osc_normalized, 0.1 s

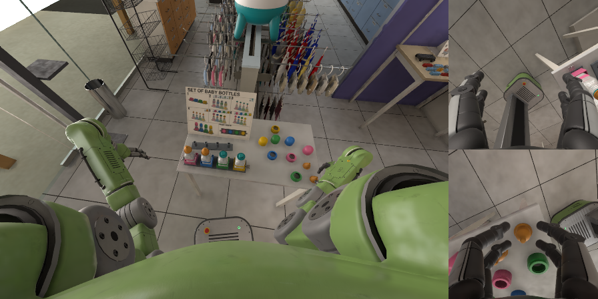R 329 -562 54, 0 0 -100, -82 57 0, 43, tips 19 -29 147, 18 30 147, -18 30 147, -18 -30 147. L 410 395 216, 0 0 -100, 67 -75 0, 126, tips 18 74 147, 18 -74 147, -18 -74 147, -18 74 147. Base. Camera 99 -6 845, 50 -4 -87, -8 -100 0

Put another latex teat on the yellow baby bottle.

[-0.003, 0.000, -0.062, 0.000, 0.000, 0.000, 0.47, 0.000, -0.028, -0.006, 0.000, 0.027, -0.006, 0.000, 0.027, -0.006, 0.000, -0.013, -0.005, 0.000, 0.000, 0.000, 0.000, 0.000, 0.000, -1.00, 0.000, 0.000, 0.000, 0.000, 0.000, 0.000, 0.000, 0.000, 0.000, 0.000, 0.000, 0.000, 0.000, 0.000, 0.000]
